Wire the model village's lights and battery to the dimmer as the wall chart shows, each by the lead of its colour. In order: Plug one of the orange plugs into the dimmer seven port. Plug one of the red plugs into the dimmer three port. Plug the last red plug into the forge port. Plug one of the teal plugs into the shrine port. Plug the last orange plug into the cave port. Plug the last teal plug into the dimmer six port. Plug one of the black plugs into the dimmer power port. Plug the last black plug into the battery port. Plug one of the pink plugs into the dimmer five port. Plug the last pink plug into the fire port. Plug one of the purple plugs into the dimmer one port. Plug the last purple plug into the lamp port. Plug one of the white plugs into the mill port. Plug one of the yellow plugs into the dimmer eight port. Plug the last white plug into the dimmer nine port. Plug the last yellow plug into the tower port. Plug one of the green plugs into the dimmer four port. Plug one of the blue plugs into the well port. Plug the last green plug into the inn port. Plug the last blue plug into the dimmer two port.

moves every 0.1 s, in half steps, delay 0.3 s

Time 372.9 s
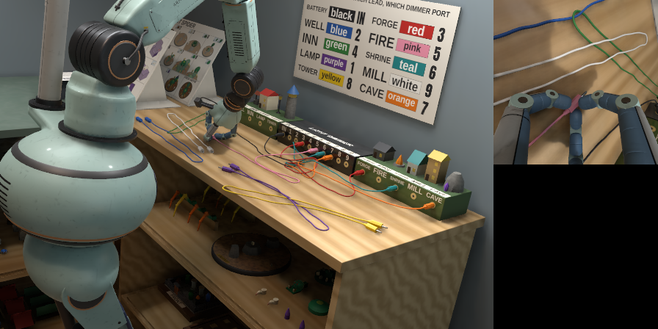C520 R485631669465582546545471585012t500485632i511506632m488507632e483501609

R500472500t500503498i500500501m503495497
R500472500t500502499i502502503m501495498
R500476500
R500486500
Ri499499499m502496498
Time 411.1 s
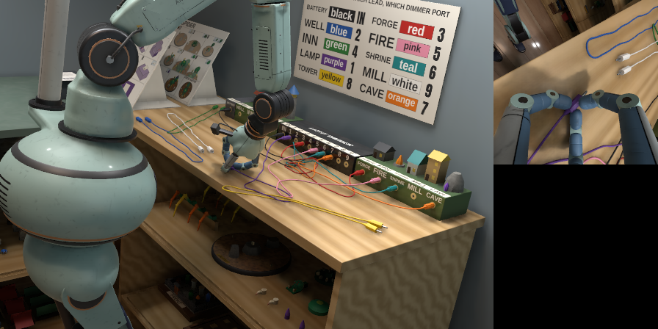C520 R501631609466582545544472585012t500485632i512506631m488507632e500495575

R500472500i501500501
R500476500
R500486500t500503498
Rt500502499i502501502m501496499
Rm501496498
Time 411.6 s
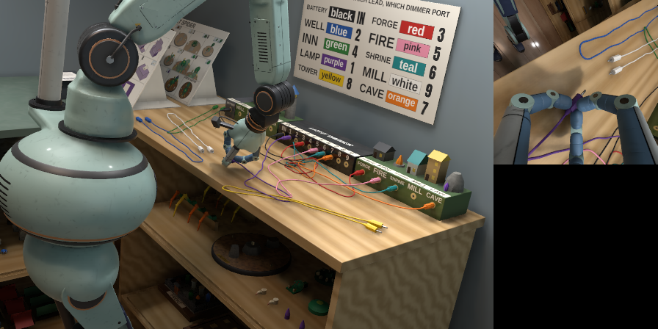C520 R501626609466582546544471585010t500485632i509505631m489508632e496491574

hold
Ri499499499m502497498
R500498500
R501486504i499500499
R502474513500502500500
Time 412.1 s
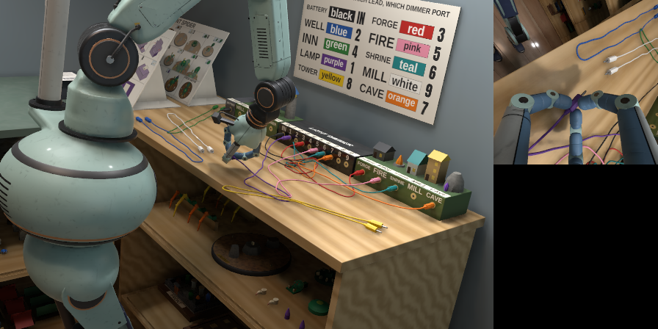C520 R501624609466582546544471585011t500485632i511506632m488507632e495489573

R501458532500510500500
R498444552502520501500
R495442577504534499500
R493450595507548498500i499499499
R494460600507554498500t500503498
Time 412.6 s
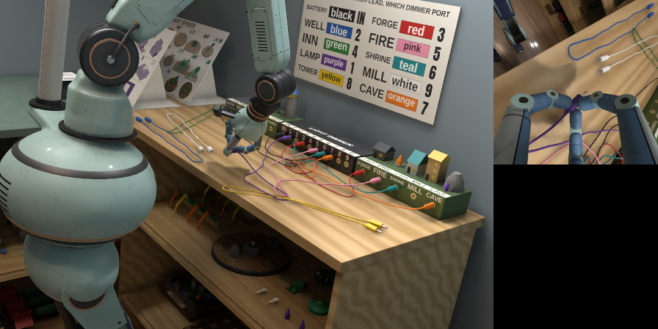C520 R502618613468582547547471583011t500485632i510506631m488507632e490485574

R494468598507554498500i498498498m503496497
R495476590507550498500m504496497
R496484582506546500500t500504497i498499498m504495496
R496492571506540500500i498499499m505495496
R497494567507536498500
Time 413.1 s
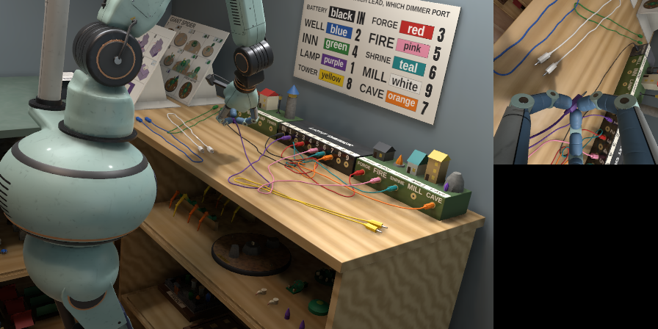C520 R501605637491580559576467556010t500485632i509505631m488507632e475476580

R497498561505534498500
R497502556504532499500t500505497i500500501
R497504554504530499500
R498506552503528499500
R499506551503528499500t500504497m504495496
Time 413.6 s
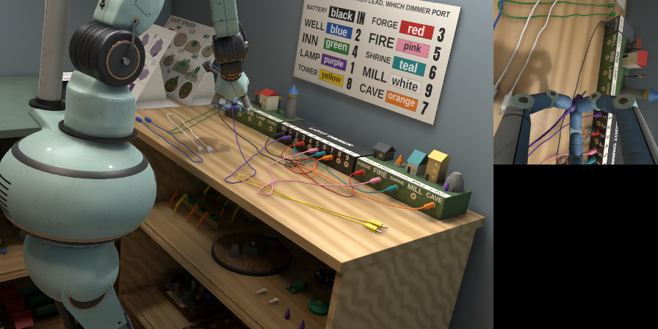C520 R500603657514577562591465523009t500485632i508504629m488507632e467476588

R497508548503526497500m505494495
R497510548503528497500m504494496
R499512551504528499500t500505497
R498514552504528499500t500504497i501501501
R497518554504530499500i502502502m503495496
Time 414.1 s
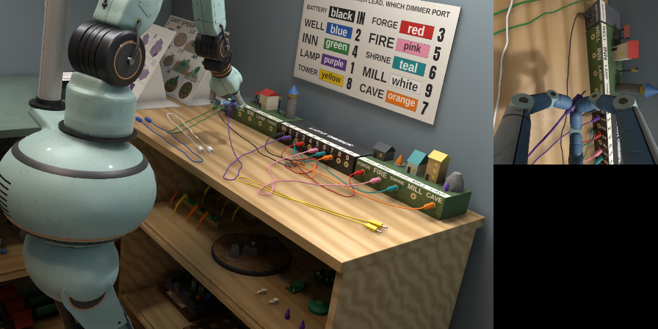C520 R499604671531575559593464497009t500485632i508504630m488507632e462479599

R498522559504532499500i502501502
R499524561504534499500i501500501m504494496
R500530558504534499500i499499500m505494496
R506532549503532499500t500505497
R524528517503524499500
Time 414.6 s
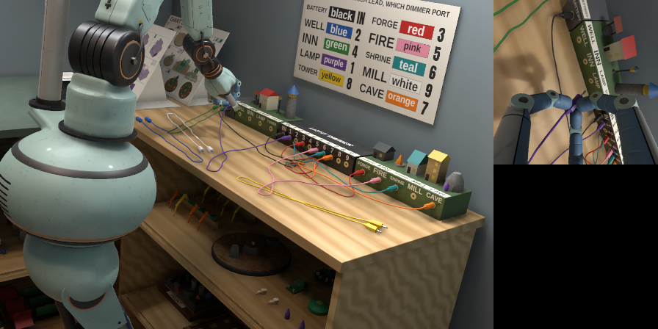C520 R499609686546573551589464471010t500485632i509505631m488507632e458487612

R540524485503514499500
R550522469t500504497m504495496
R551524472t500503498i501500501m503495497
R544530490
R533534508i501500500
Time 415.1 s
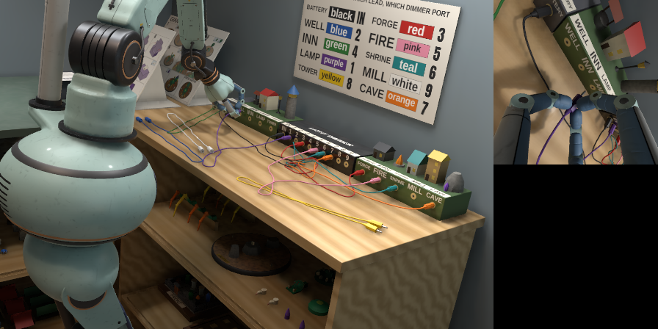C520 R504617694557572540579465450010t500485632i509505631m488507632e457498622

R522528515
R516520510
R507510505i501501501m502497498
Rt500502498
Rt500502499i499500500
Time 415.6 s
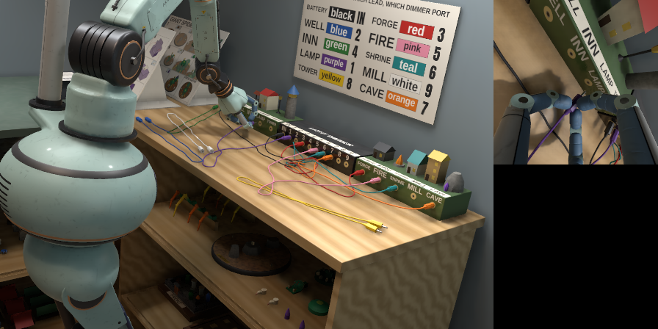C520 R514624692557572540579465449010t500485632i510505631m488507632e464504624

Ri500500499
R501500503
R504500508500502500500
R509498512499502502500
R509498512499502502500
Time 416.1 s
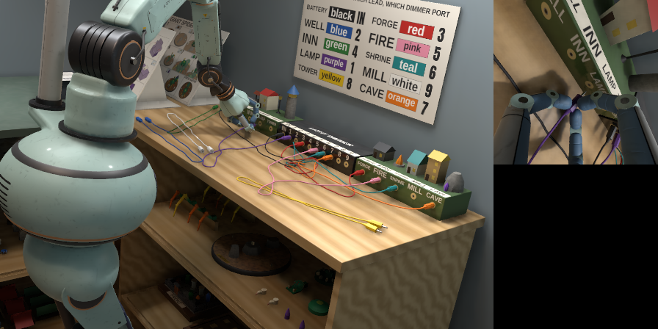C520 R515626693557572540579465449011t500485632i510506632m488507632e465506625

R510500508
R506500506
R503500503501500498500
R502500501505500491500
R502498501511500483500
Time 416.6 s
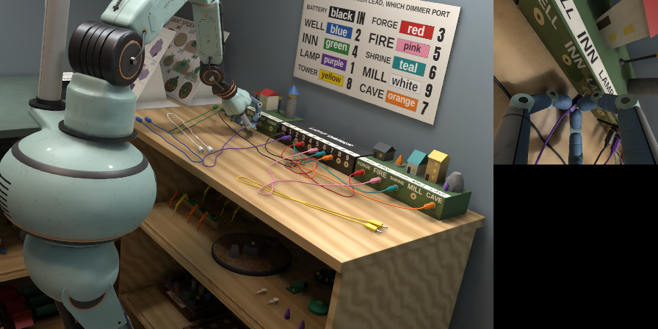C520 R517626695557572539578465448011t500485632i510506631m488507632e466507625

R502496501514500479500
R499496502516498480500
R499498502516498480500
R500498500513500481500
R500498500509500488500
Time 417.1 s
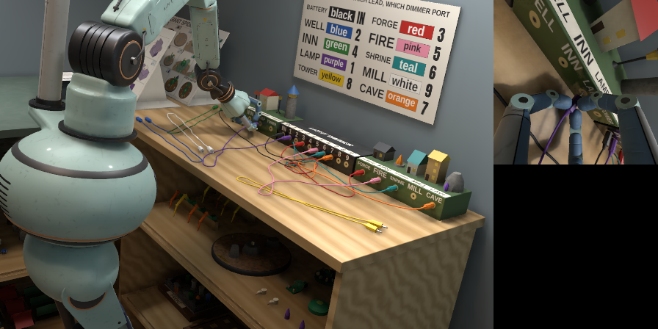C520 R518625695564563543574461446011t500485632i510506631m488507632e465509627

R499500502502500494500
hold
hold
R502500501t500503498i499499500m503498498
Ri498499500
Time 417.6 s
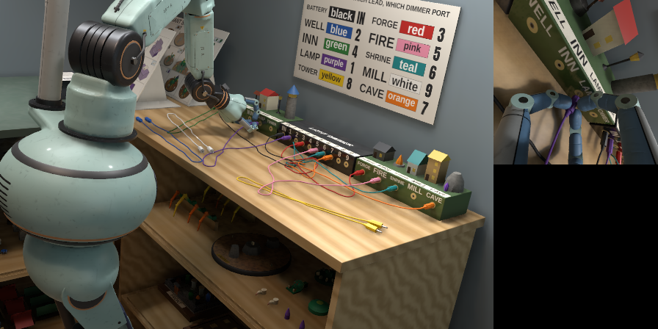C520 R518624696571550549570457443011t500485632i510506631m487507632e464513629

Ri498499499m504497497
R503500503
R505500504
R505502504t500504497i498499499m505496497
R505502504t500505497
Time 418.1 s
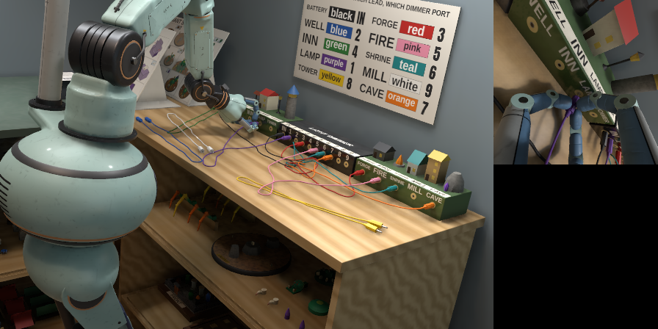C520 R518624696572550549569457443010t500485632i509505631m488507632e464513630

R505500504i497498498m506495496
R507500505t500505497i497498498m507494495
Rt500506497i497498498
Rm508493495
Ri498499499
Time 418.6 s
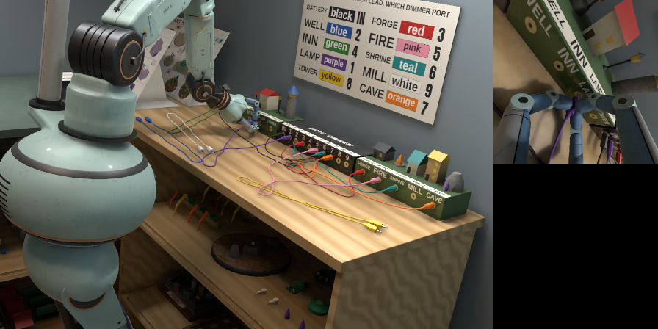C520 R518624696572550549569457443008t500486631i507504629m488508632e464513630

hold
hold
Rt500507496i497498498m509493493
hold
R505500504
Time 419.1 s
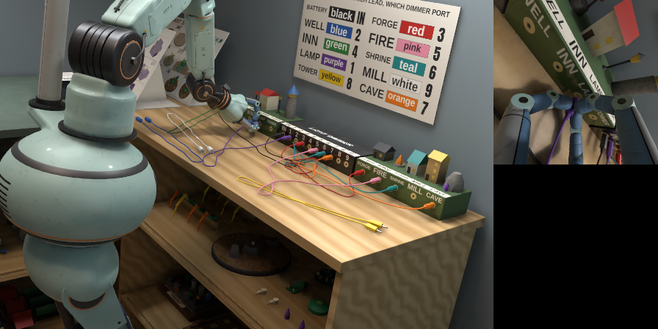C520 R519624696572550549569457442007t500486631i506503628m488507632e464513630

R507502505i496498498m509492493
R507502505
R505502504
hold
hold
R504500501t500506496i498499499m508494494
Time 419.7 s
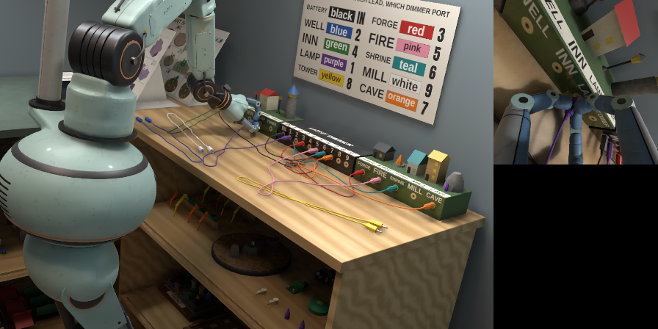C520 R519624697572550549569457442007t500486632i506503628m488507632e465514630

R502500501t500504498i499500500m506495496
R500502500t500501499m502498499
Rt500499500i501500500m499500500
Rt500498500i502501500m498501500
Rt500498500
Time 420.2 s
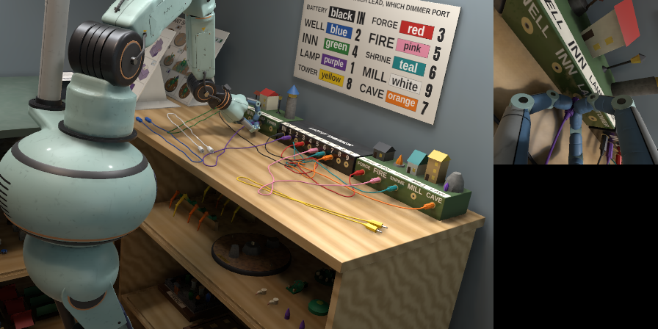C520 R519624697572550549569457442007t500486632i506503628m488507632e465514630

hold
R499500497
R490500492t500501500
R481500487i503502501
R483502488500496500500i505503503
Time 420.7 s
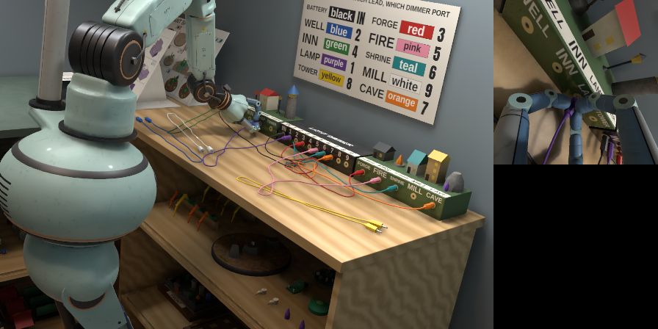C520 R519625697572550549569457442011t500483632i507504628m486508632e465514630

R490502492500492500500t500500501i505503503
R497502497500494500500i504503503
Ri503502502
hold
Rt500505500i497498501m504498500
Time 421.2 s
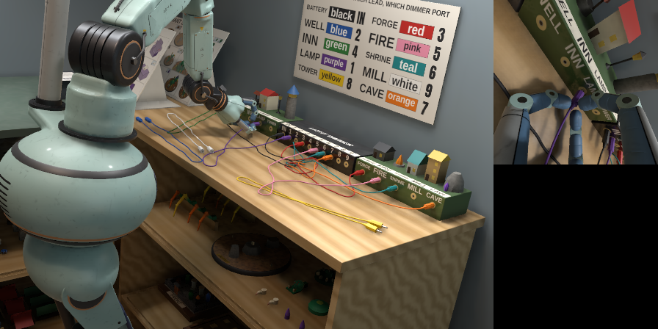C520 R516625694570550551571457445014t500484632i512507631m486508632e464513629

hold
Rt500505500i496498500m504498500
Rt500505500i495497500m504497500
Rt500505500i495497500m504497500
Rt500499500m502499500
Rt500499499i495497499m500500499
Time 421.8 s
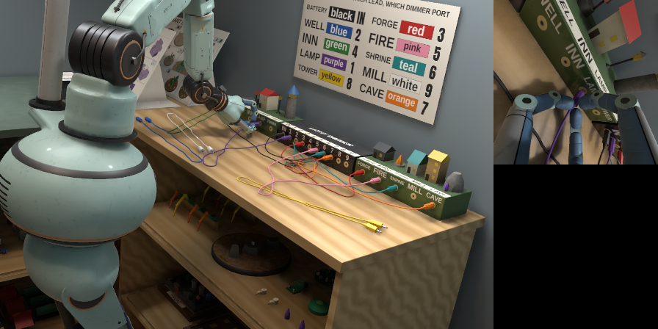C520 R516625694570550551572457445008t500488633i511506633m489506632e464513629

Rt500503498i497498497m504498497
Rt500506497i495498496m507496496
Rt500507497m507496495
Ri495497496m508495495
R507500505t500507496i495497496m509494494
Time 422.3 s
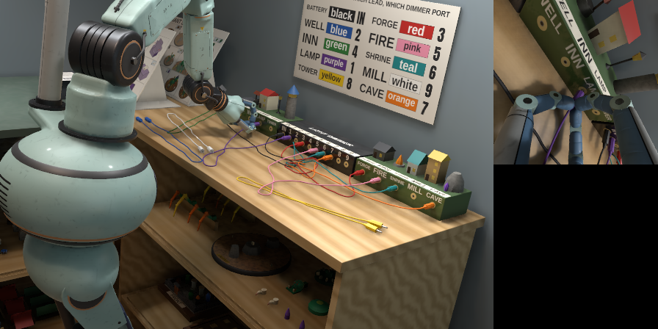C520 R516625694570550551572457445004t500489633i506503633m490506633e464512629

R512500509i495497496m508493494
R515500512
R517500512
R519498513
R519498513
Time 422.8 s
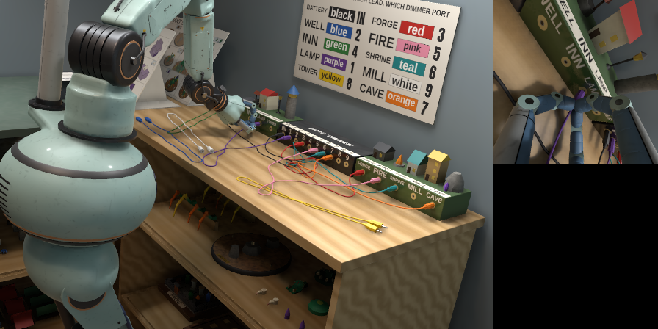C520 R516625694569550551572457445001t500491633i505503631m491507633e464513629

hold
Rt500505498i498498499m506496497
hold
R514502509
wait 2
R507502505
R500502500t500504498i498499499m504497497
Rt500501499i499500499m502499499
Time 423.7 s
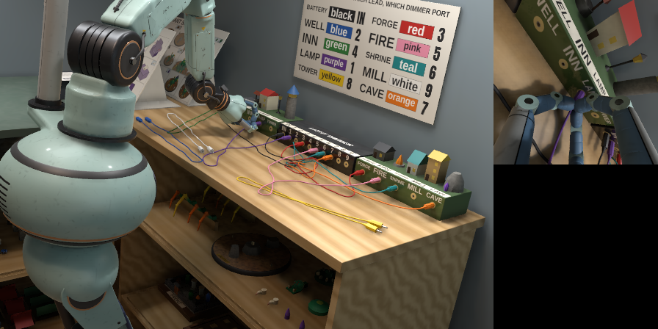C520 R517625695569550551572457445002t500490633i504503631m491507633e465513629

Rt500499500i501500500m499500500
Rt500496500i503501500m497501500
R502500501t500492500i508505500m493503500
Rt500489500i514508501m490505500
Ri515509502m493503500
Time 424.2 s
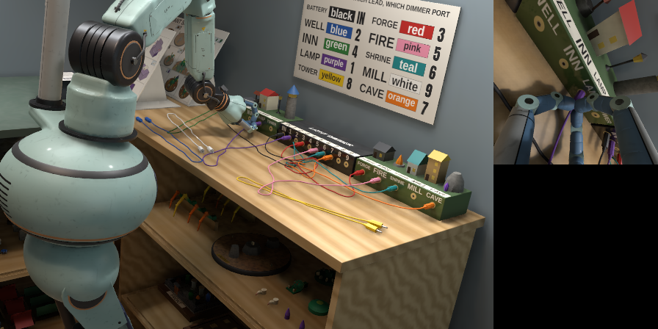C520 R517625695570550551572457445002t500490633i505503631m491507633e465513629

Ri509505502
Ri503501501
hold
Ri499499500
R497500497
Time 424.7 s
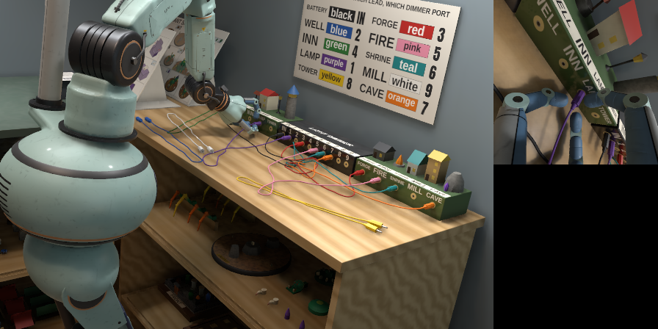C520 R517625695570550551572457445027t500479633i519512632m482511633e465513629

R493498495
R486496491
R481494487
R486496491
hold
hold
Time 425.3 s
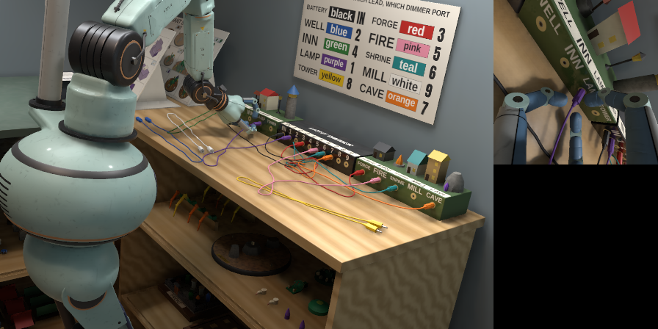C520 R516624694570550551572457445027t500478633i519511632m482511633e464512629

R492490493
R478478484
R465466474502502501500
R457460465501506503500
R460466464501518504500
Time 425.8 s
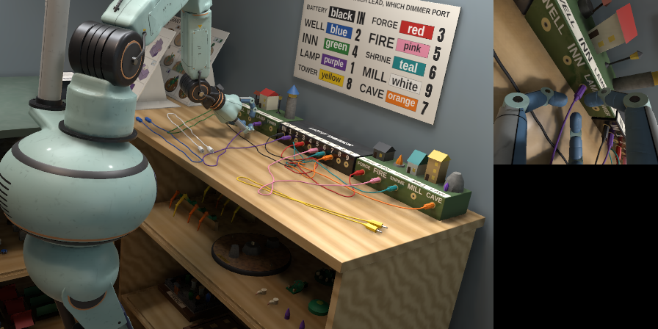C520 R513623692570550551572457445027t500478633i519511632m482511633e463510629

R468474465502532507500
R472482466502544511500
R476488466503552514500
R477492464503556516500
R475494463503558516500
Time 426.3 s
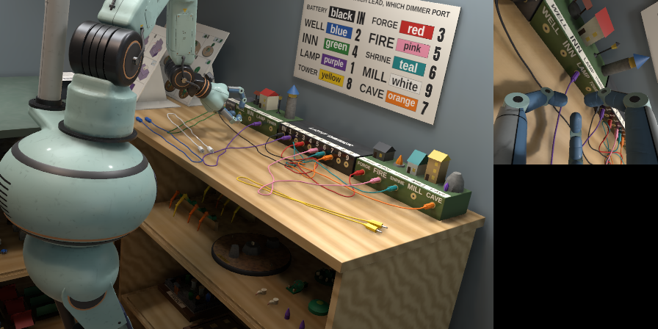C520 R504614683574552543565460436027t500478633i519511632m482511633e454500625

R473494463503560516500
R474496461505562517500
R474498461505562517500
R474502461505562517500
R476504460504562518500
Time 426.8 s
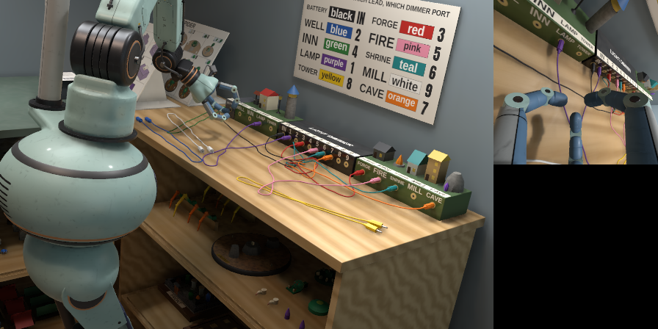C520 R497612672578562505530470410027t500478633i519511632m482511633e446497625

R476506460502562518500
R476508460502562518500
R476510460504562518500
R479514458505560517500
R483518460503556516500
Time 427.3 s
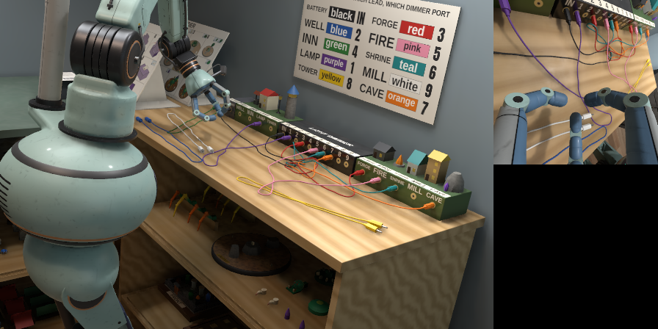C520 R489613660560574468480475405027t500478633i519511632m482511633e447498625

R488528468502542511500
R494538476502528507500
R498536482501514504500
R502528490
R501516496
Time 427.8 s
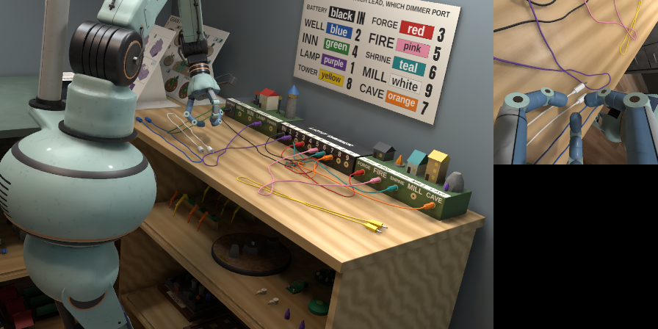C520 R484616650529581449442472423027t500478633i519511632m482511633e455500625

hold
hold
hold
R504500501500490500500
R508500503500482500500
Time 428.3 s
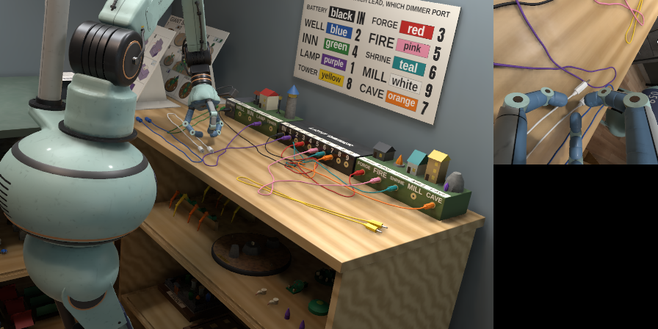C520 R483624646522582447436471429027t500478633i519511632m482511633e457503626

R510502502502474501500
R514502503502466501500
R514502503500464500500
R514504503500464500500
R512506502500464500500
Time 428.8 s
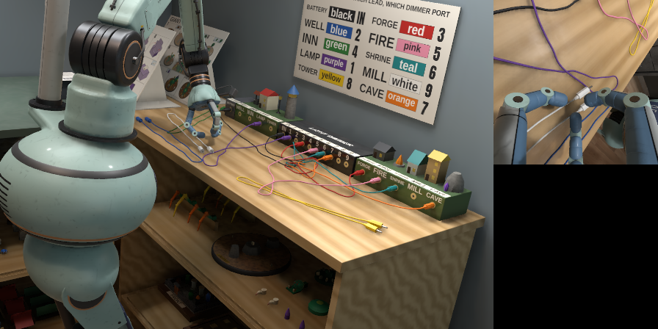C520 R485624647530582452448471419027t500478633i519511632m482511633e456502626

R512510502501468498500t500505500i496498500m505497500
R508518503501478498500
R504528501500490500500t500505500i496498500
R502526501t500504500i496497500m504498500
R503518499t500500499i499499499m502499499
